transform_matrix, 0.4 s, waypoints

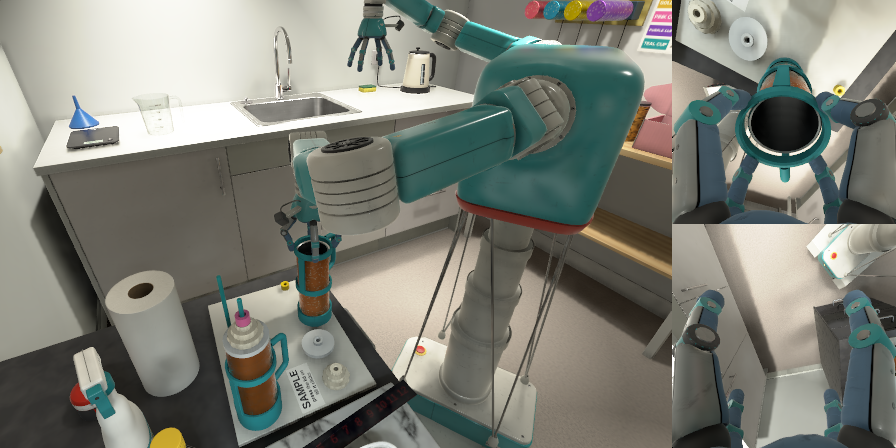R 510 -199 503, 0 0 -100, 0 100 0, 126, tips 0 -73 123, 72 0 123, 0 72 123, -72 0 123. L 365 364 217, -1 1 -100, 78 63 0, 77, tips 0 45 122, 47 0 123, 0 -46 123, -44 0 122. Base. Camera 3 889 662, 43 -74 -53, -87 -50 0
right matrix: -1.000 0.001 -0.001 0.510 0.001 1.000 0.002 -0.199 0.001 0.002 -1.000 0.503; gripper: 0.126; thumb: 0.000 -0.073 0.123; index: 0.072 0.000 0.123; middle: 0.000 0.072 0.123; ring: -0.072 0.000 0.123
left matrix: -0.630 0.777 -0.011 0.365 0.777 0.630 0.006 0.364 0.012 -0.005 -1.000 0.217; gripper: 0.077; thumb: 0.000 0.045 0.122; index: 0.047 0.000 0.123; middle: 0.000 -0.046 0.123; ring: -0.044 0.000 0.122
base: 0.000 0.000 0.000

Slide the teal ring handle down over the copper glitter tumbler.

right matrix: -1.000 0.001 -0.003 0.511 0.001 1.000 0.001 -0.198 0.003 0.001 -1.000 0.502
left matrix: -0.629 0.776 -0.040 0.364 0.777 0.629 -0.016 0.365 0.013 -0.041 -0.999 0.205; gripper: 0.063; thumb: 0.000 0.013 0.113; index: -0.001 0.000 0.104; middle: -0.001 0.000 0.104; ring: 0.001 0.000 0.103
